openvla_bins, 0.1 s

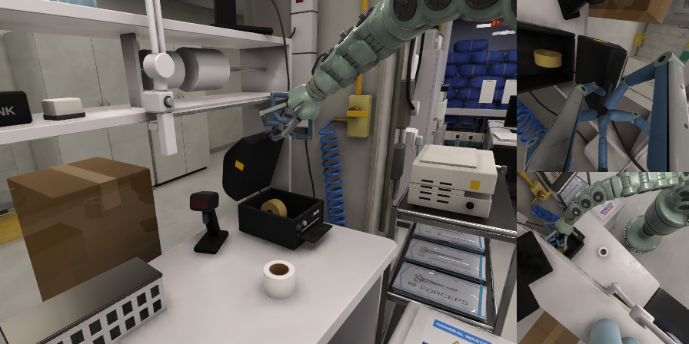R 40 -110 897, -51 44 74, 7 -84 55, 7, tips 0 0 191, 15 -5 133, 8 11 132, -9 13 133, -15 -5 133. Camera 1331, -3 -95 -31

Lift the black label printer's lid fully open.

128 128 128 128 128 128 15 128 128 128 128 128 128 128 128 128 128 128 128 128 128 128
